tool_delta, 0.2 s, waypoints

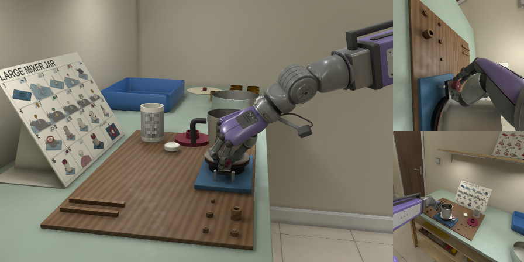R 75 329 839, -25 86 44, -86 1 -52, 20, tips 15 30 121, 24 65 123, 6 66 123, -8 28 66, -16 31 57. Base. Camera 406, 1 30 95, 100 -2 0

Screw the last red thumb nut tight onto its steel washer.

R500502500520500534485t502516495i498491498m500492497r500500497l501500500 B500500500
